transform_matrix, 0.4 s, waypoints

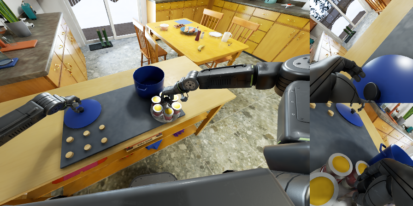R 508 -126 105, 0 0 -100, 52 86 0, 6, tips 13 31 103, 20 50 105, 5 50 105, -8 34 55, -18 33 50. L 544 391 82, 6 4 -100, -99 -15 -7, 45, tips 13 -10 105, 20 -68 105, 5 -69 105, -8 -34 56, -18 -33 51. Base. Camera 129 -8 583, 61 -8 -79, -12 -99 0
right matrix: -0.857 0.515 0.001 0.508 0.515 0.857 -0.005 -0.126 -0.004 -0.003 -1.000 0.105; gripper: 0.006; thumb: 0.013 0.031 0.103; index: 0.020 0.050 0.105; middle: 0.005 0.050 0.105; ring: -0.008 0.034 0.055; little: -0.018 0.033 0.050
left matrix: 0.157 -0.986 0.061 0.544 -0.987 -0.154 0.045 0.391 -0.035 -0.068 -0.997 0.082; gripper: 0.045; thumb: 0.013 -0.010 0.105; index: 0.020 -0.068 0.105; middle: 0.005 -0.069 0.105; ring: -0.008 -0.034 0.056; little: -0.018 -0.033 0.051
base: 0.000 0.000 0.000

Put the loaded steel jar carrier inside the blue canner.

right matrix: -0.857 0.515 0.002 0.508 0.515 0.857 -0.004 -0.126 -0.004 -0.003 -1.000 0.118; gripper: 0.000; thumb: 0.016 0.055 0.093; index: 0.017 0.038 0.100; middle: 0.004 0.037 0.098; ring: -0.008 0.034 0.051; little: -0.017 0.033 0.047
left matrix: 0.157 -0.986 0.062 0.544 -0.987 -0.154 0.044 0.391 -0.034 -0.068 -0.997 0.082; gripper: 0.046; ring: -0.008 -0.034 0.055
